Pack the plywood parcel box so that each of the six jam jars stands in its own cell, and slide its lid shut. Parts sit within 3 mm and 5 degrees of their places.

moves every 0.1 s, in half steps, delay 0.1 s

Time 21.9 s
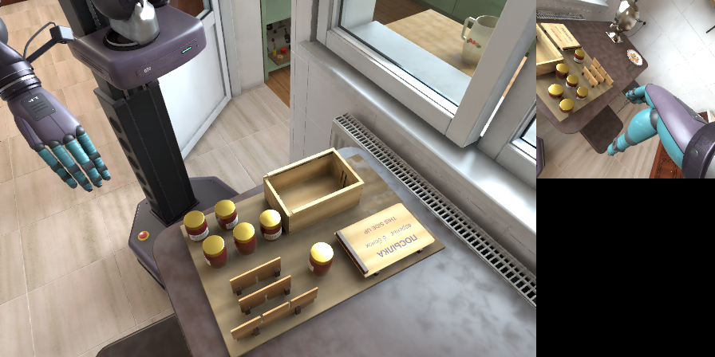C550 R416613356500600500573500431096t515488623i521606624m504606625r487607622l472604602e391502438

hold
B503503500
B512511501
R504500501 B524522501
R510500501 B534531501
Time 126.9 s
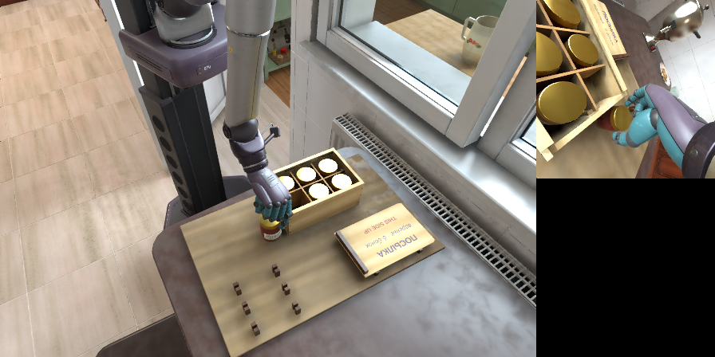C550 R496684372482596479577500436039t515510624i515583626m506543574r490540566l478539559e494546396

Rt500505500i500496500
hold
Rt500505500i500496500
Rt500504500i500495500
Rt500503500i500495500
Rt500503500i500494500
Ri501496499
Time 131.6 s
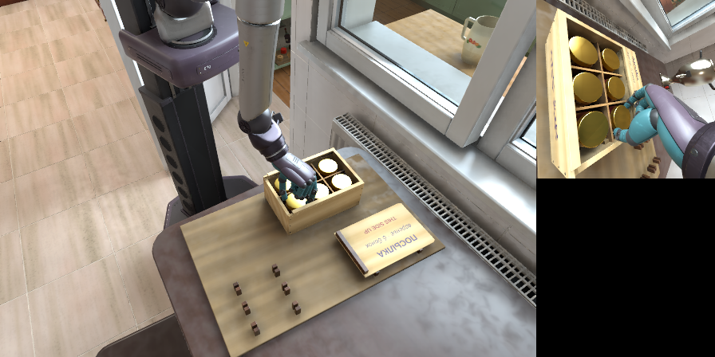C550 R512682384492596474595500470030t516516625i515576626m506545563r490542556l478542551e497544400

Rt500498500i500502500
hold
hold
R497492503
R494478506
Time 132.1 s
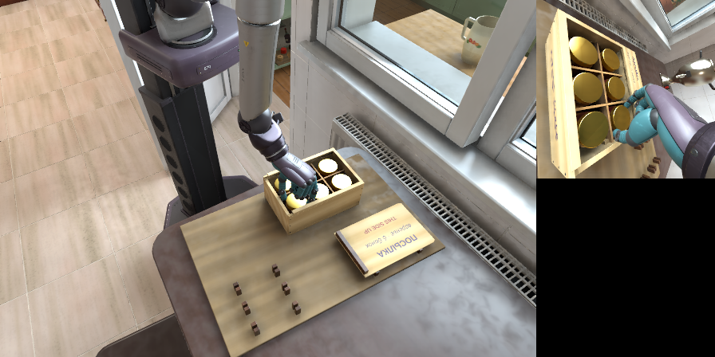C550 R512682384492596474595500470033t516514625i515578626m506545563r490542556l478542551e497544400

R493462510m500499503r500499502l500499501
R493448510t500501500m500499506r501497503l501498505
R494446509r500498506l500499504
R496452504m500500506r500499504l501498504
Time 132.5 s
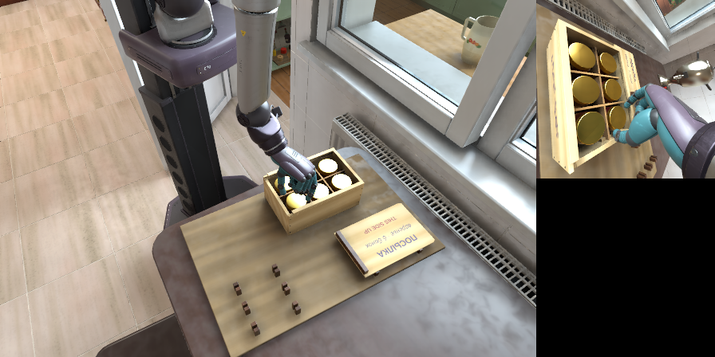C550 R512677385492596474595500470032t516514625i515578626m506544565r490541557l478541552e495539402

R497466503t499501500m500500506r500500503l500499505
Rr500500502
R499492501r500500502
Rr500500502
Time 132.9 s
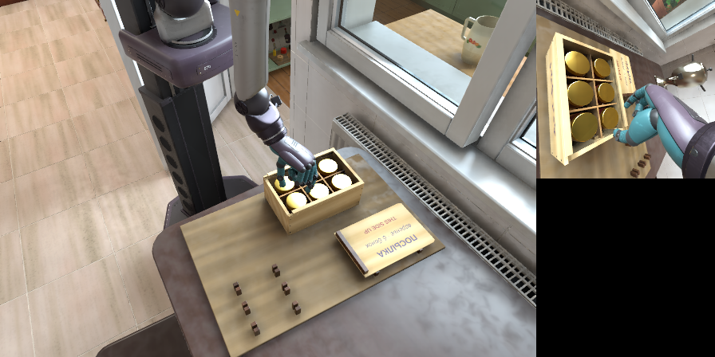C550 R512670385492596474595500470031t515515625i515578626m506544573r490540562l478539558e492532406

Rr500500502l501500501
Rr500500502
hold
Rt500497501i500504501m500499505
Rt500489501i503513501m499504523
Rt500480500i505522500m498522542r500500501
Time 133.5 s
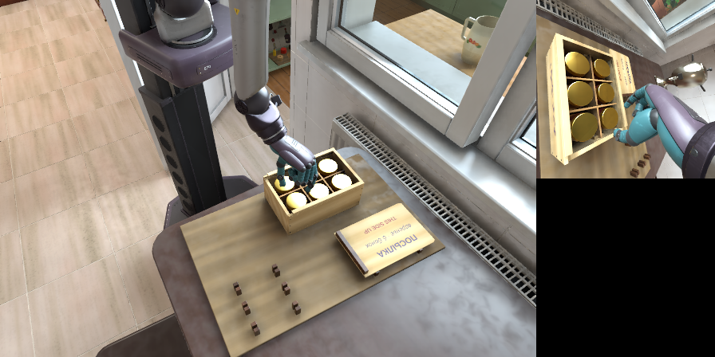C550 R512670386492596474595500470033t515514625i515581626m506543577r490540565l479539560e492532406

Rt500477498i506521498m499555545
Rt500482497i506515497m500553528
Rt500491498i504506498m502541509
Rm502518500
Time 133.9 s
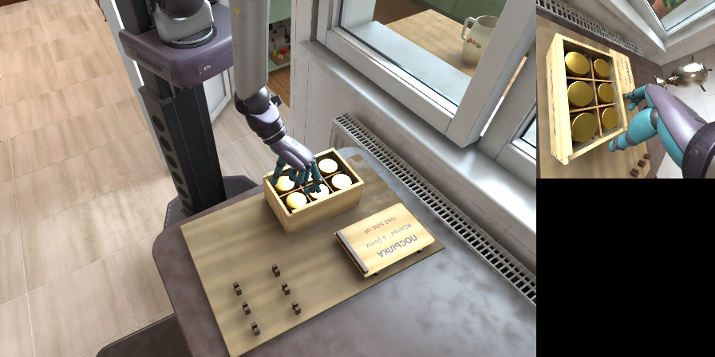C550 R512670385492596474595500470089t515491624i521602625m505588625r490540566l479539560e492532406

hold
hold
R506498491500494497500t500505501i500496500m500494500
R514498483503486494500t500511501i500490500m500488500
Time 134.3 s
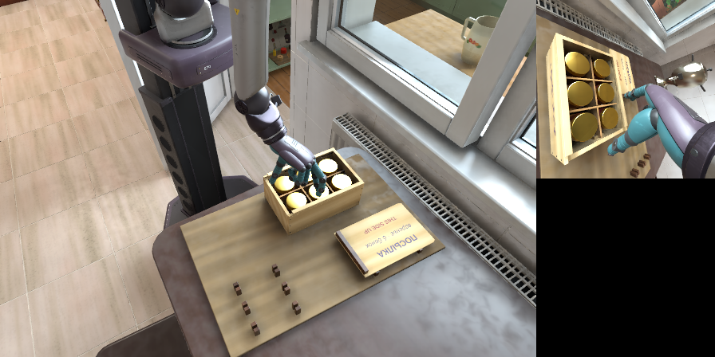C550 R512670385492596474595500470096t515488623i523602625m506606625r490540566l479539560e491532406

R525496471505478489500t500515501m500488500
R533496463510472484500t500513500m500488500
R540496455510466481500t500512500i500493499m500488500
R543496450511464480500t500513500i500489500m500488500
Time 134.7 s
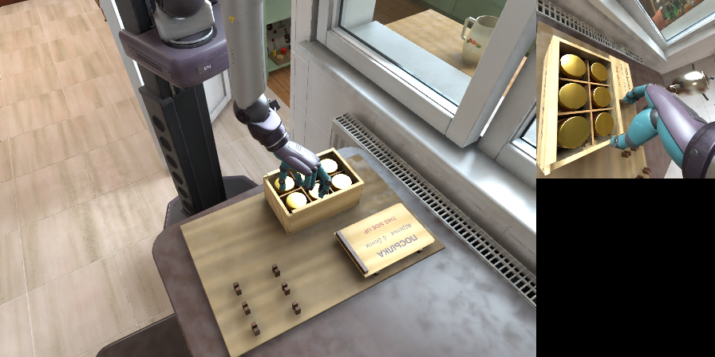C550 R517670381501597477598495483072t515504624i523592626m506591625r490540566l479539560e482533398

R546496447511462483500t500513500i500489500m500488500
R550498443513460487500t500511500i500489500m500488500
R554500438511460494500t500510500i500488500m500488500
R556504437511460503500t500509500i500488500m500489500
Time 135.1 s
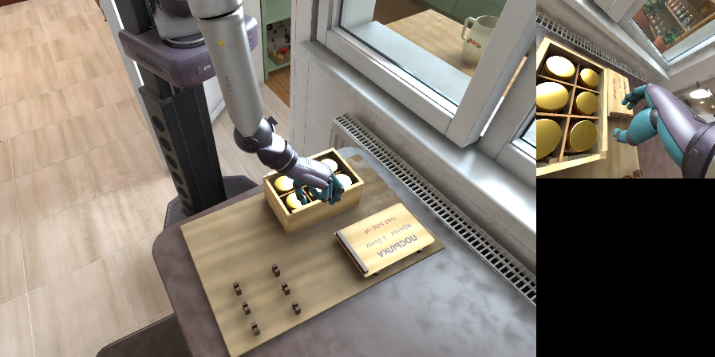C550 R525669373514598484599486503047t515517624i523580626m506577625r490540566l479539560e473537391

R558508440510460510500t500508500i500494500m500495500
R560510444509462517500t500503500i500494500m500496500
R557514447509464522500t500499500i500499500m500499500
R556520451507466524500t500503499i500496499m500496499r500500499l500500499
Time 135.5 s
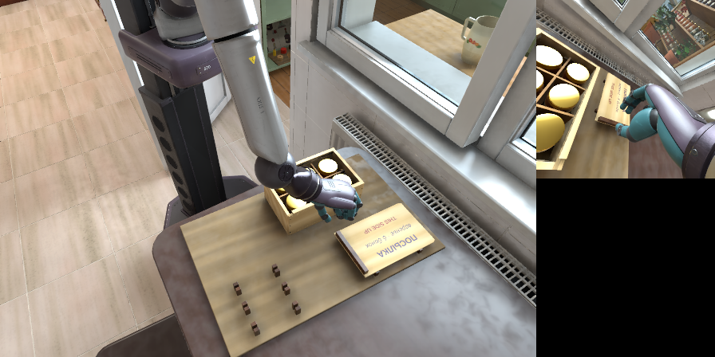C550 R536671361512599495596490528027t515526624i523568626m506567626r490540566l479539560e484547390

R545546460506472520500t501500500i500499500m500499500r500501500l500500499
R533570471503478514500t501506499i500496499m500497499r500500499
R517574483503488508500t501510498i500495499m500496499r500500497l500500498
R507562493t499500500i500501500m500501500r500500501l500500501
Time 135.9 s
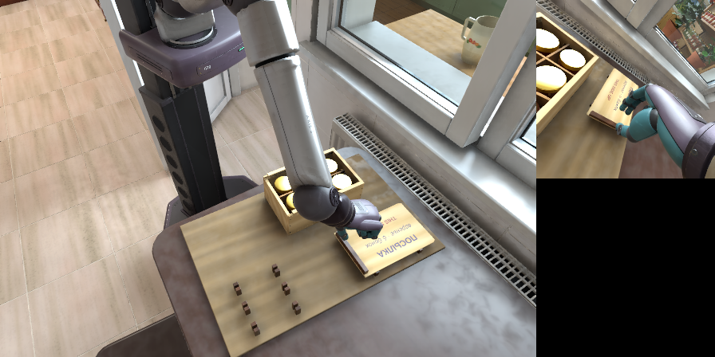C550 R543680354501600500590499543021t516528624i523565625m506565625r490540565l479539559e495563390

R500536500t499497501r500500501
Ri500503501
R499504501499500499500
hold
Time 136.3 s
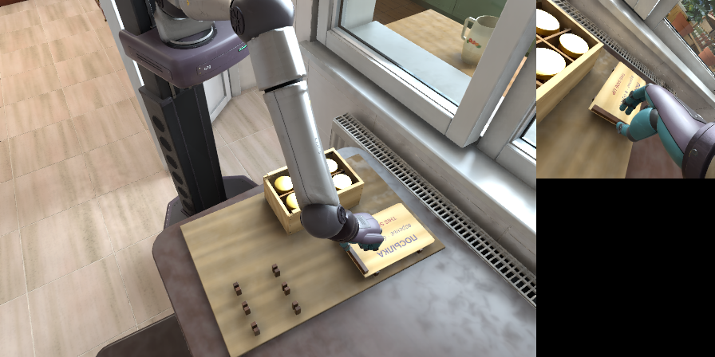C550 R544686353500600500590500544023t515528624i523566625m506566625r490540566l478539560e496567389

hold
hold
R499514501t500501500i500499500m500499500
R499530501
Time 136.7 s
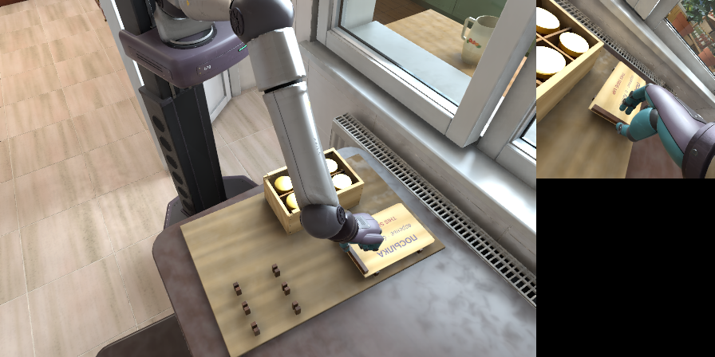C550 R544687353500600500590500544023t515528624i523566625m506566625r490540566l478539560e496568389

R499542501
R499540501e496538490
R499528501
hold
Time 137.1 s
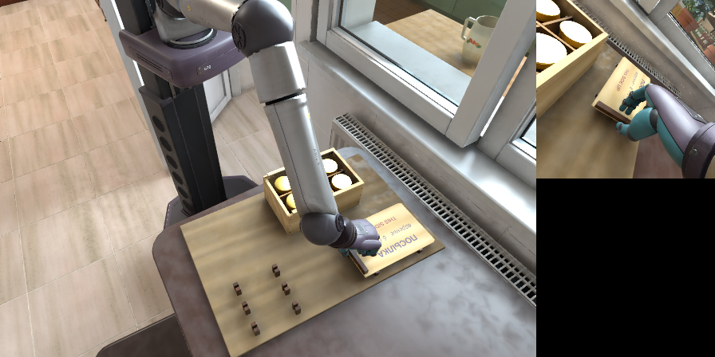C550 R544694353500600500590500544022t515528624i523565625m506565625r490540566l478539560e495574387

hold
hold
Rt500505500i500495500m500495500
hold
Rt500505500i500494500m500495500
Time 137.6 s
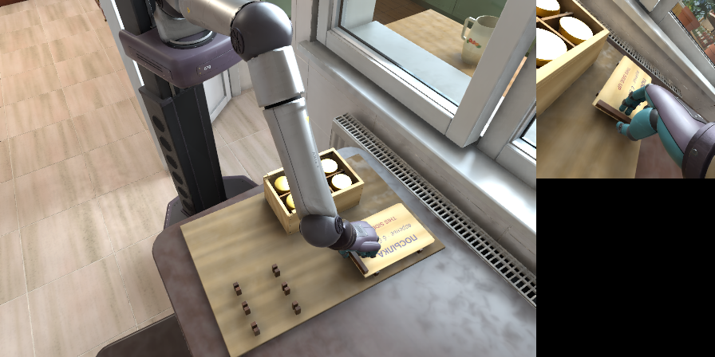C550 R544694353500600500590500544015t515532625i523562626m506562625r490540566l478539560e495574387

Rt500505500i500494500m500495500
Rt500505500i500494500m500495500
Rt500503500i500494500m500495500
Rt500505498i500496499m500498499
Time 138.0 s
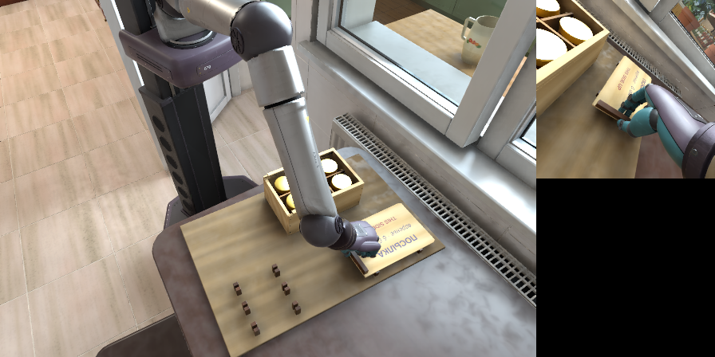C550 R544694353500600500590500544008t515534625i524557626m507557626r490540566l478539560e495574387

Rt502516494i499492496m499494496r500500498l500501498
Rt503527489i497488494m499490494r500500497l501500497
Rt504529487i497486494m499488494l501501497
Rr500500497l501501497
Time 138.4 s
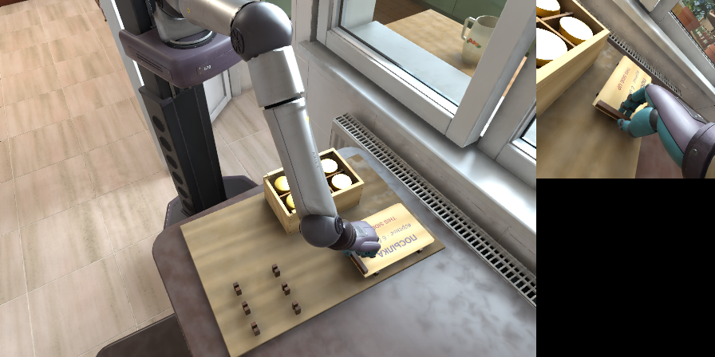C550 R544694353500600500590500544005t515536624i524556625m506557625r490540563l479539557e495574387

Rr500500497
Rt503527488m499488494l500500498
Rr500500497l500500498
hold
Rr500501497l500501498
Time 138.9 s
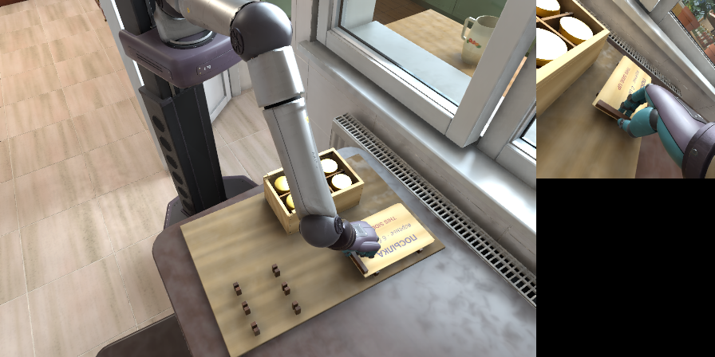C550 R544694353500600500590500544005t515536624i524556625m506557625r490540559l479540554e495574387

hold
Ri497489496r500498500l502498501
hold
hold
hold
hold
Ri498490496
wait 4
R497482500500500497500
R497462500503500494500
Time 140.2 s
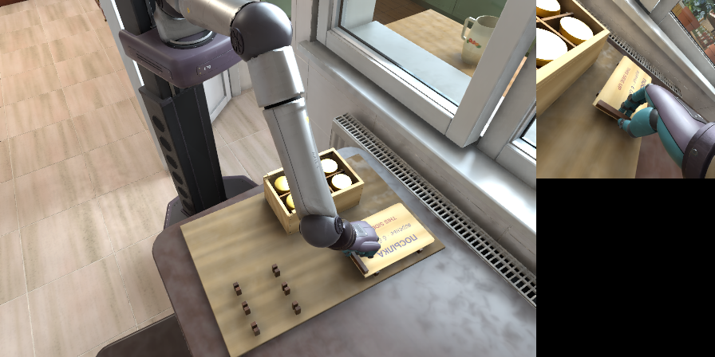C550 R544694353501600500590499544005t515537624i523557626m506557625r491538559l480538554e495574387

R497434500504500490500
R497414500507500487500
R494400500508500483500
R486396500510500481500
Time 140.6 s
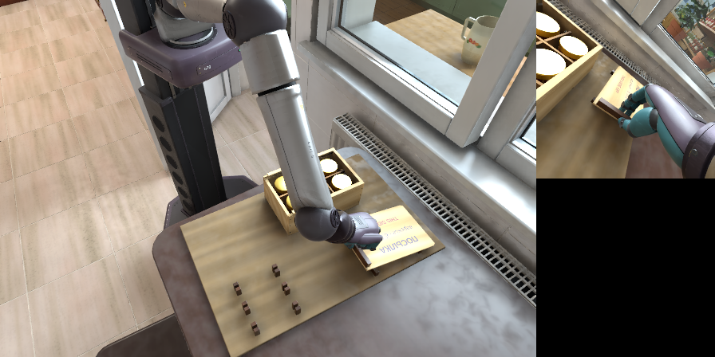C550 R544681353508600503590492544005t515539623i524559626m506558626r491538559l480538554e492564387

R455414504508500486500e450434494
R420440508506500491500e442442488
R390468513503500494500
R374486515
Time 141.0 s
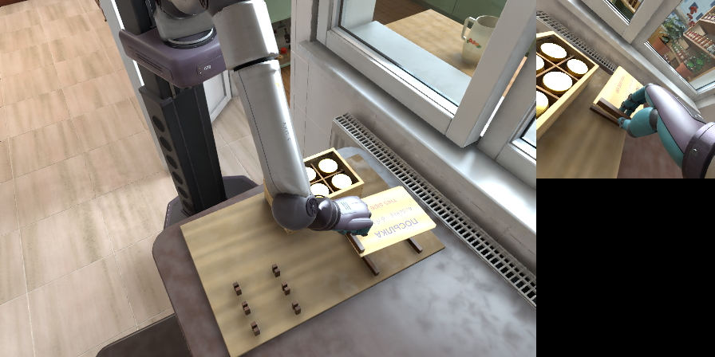C550 R533669354514599506589484543005t515539623i524559626m506558626r491538559l480538554e482553386

R369494515
R369498515
R367498516e436480488
R367498516e435482490
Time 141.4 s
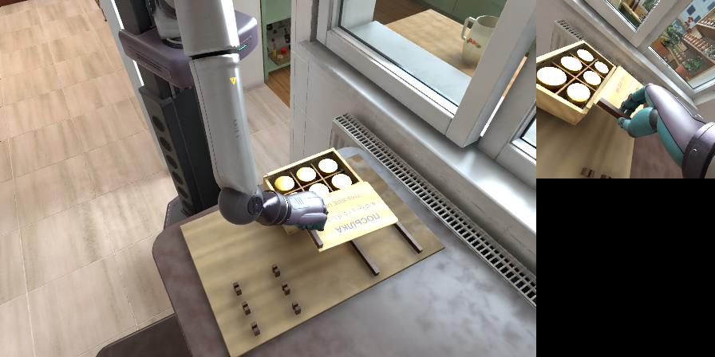C550 R510669357515599506589484543005t515539623i524559626m506558626r491538559l480538554e471548384

R367500516e435486490
R367500516e438492490
R367502516e438496490
R367504516e438500490
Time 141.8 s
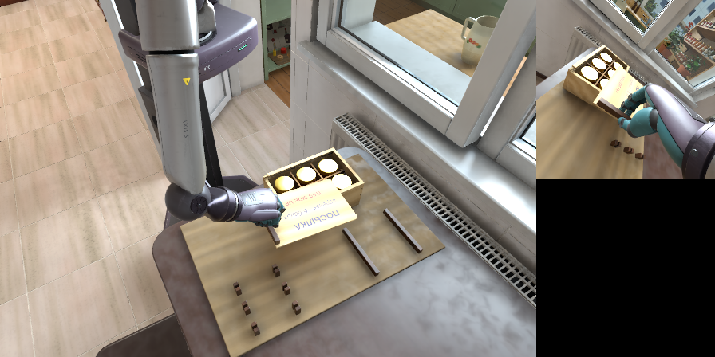C550 R487669360515599506589484543005t515539623i524559626m506558626r491538559l480538554e460545383

R369504518503500500500
R373504516
R384504516
R398502513
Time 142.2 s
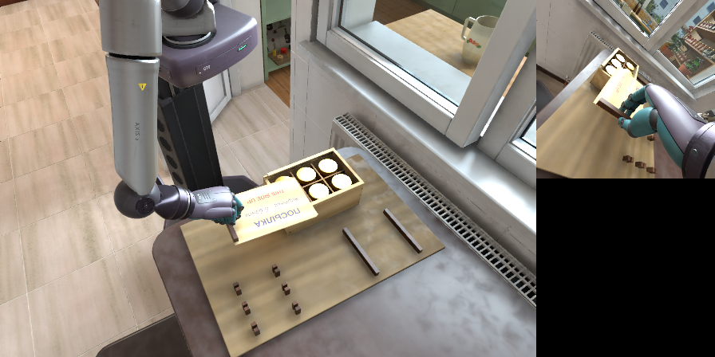C550 R466670363515599507589483543005t515539623i524559626m506558626r491538559l480538554e450546381

R420502511
R442500508
R466500506
hold
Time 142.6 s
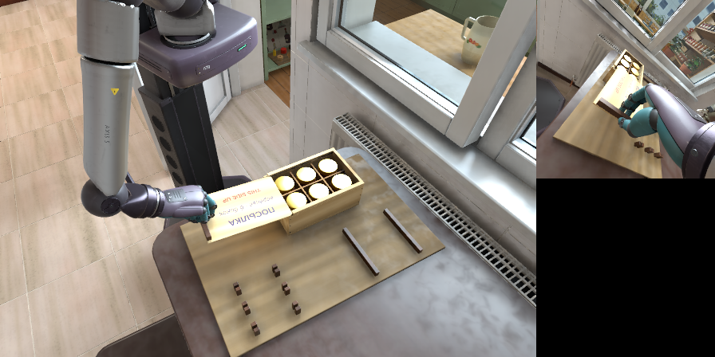C550 R454670364515599508589483543005t515539623i524559626m506558626r491538559l480538554e444547381

hold
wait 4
R501496504
hold
hold
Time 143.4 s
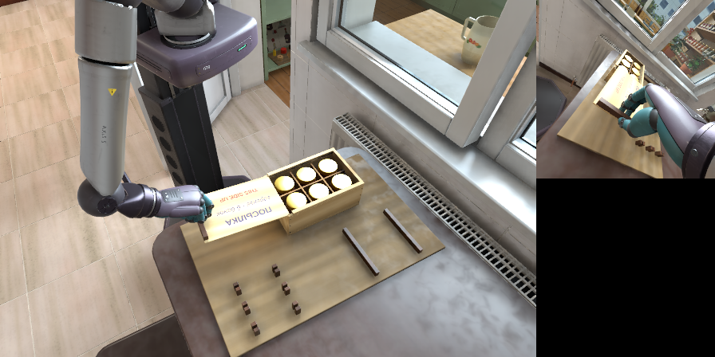C550 R454670364515599508589483543005t515539623i524559626m506558626r491538559l480538554e444547381

R500498503
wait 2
R499506501501498496500
R497512500501496490500
R496518499503494489500
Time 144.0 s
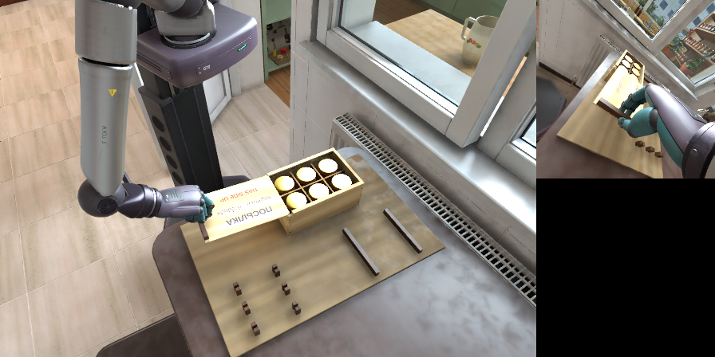C550 R454671364516598508588482543005t515539623i524559626m506558626r491538559l480538554e444547381

R494520500504494487500
R497522500e480532489
R500524503
R501522504499500499500
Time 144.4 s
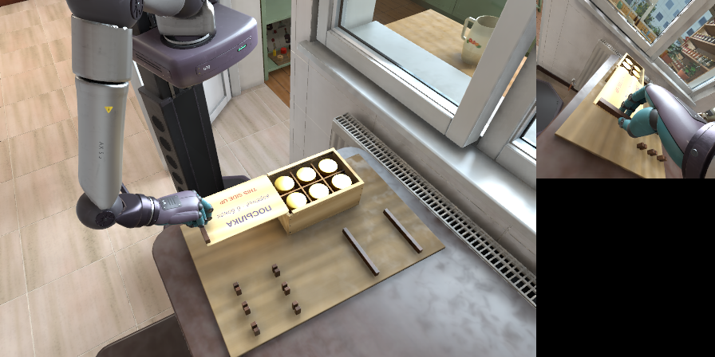C550 R454675364522597510586476546005t515539623i524559626m506558626r491538559l480538554e441553378

R506518506
R507510507499500501500
R511504508
R514500511
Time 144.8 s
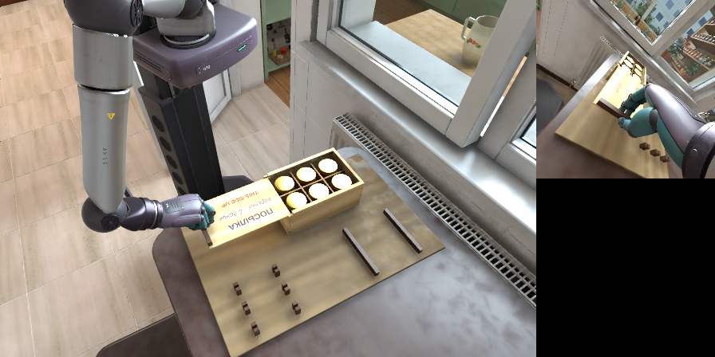C550 R455678364521597510586477546005t515539623i524559626m506558626r491538559l480538554e441556378

R519498512
R520498514
R521498512
R516498510
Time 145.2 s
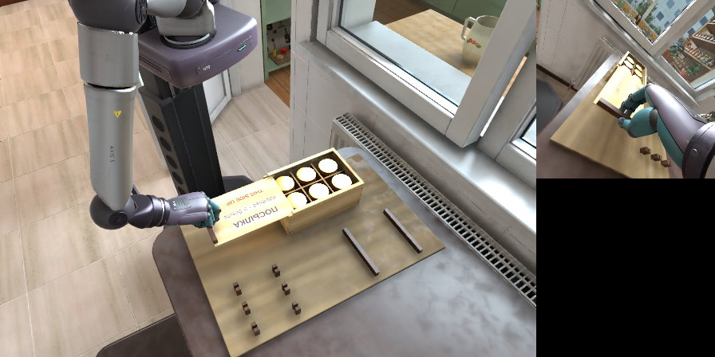C550 R458678366521597510586477546005t515539623i524559626m506558626r491538559l480538554e443555378

hold
hold
hold
R516498510
R533498518
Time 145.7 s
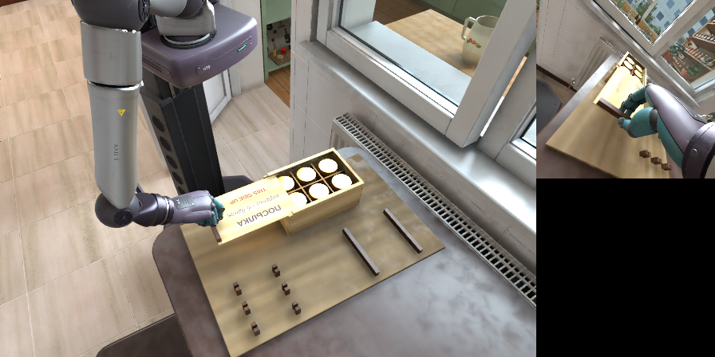C550 R459678367521597510586477546005t515539623i524559626m506558626r491538559l480538554e444554378

R547498526
R556498532
R564500534e526486505
R571500538e528488505
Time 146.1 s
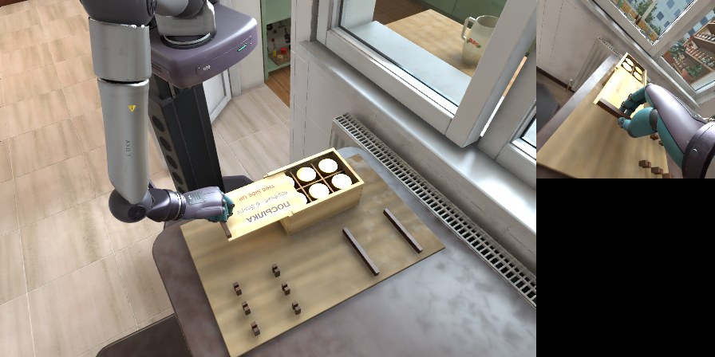C550 R468678371521597510586477546005t515539623i524559626m506558626r491538559l480538554e448552379

R577498541e530486507
R578498543e534486508
R581498543e534488508
R578498543
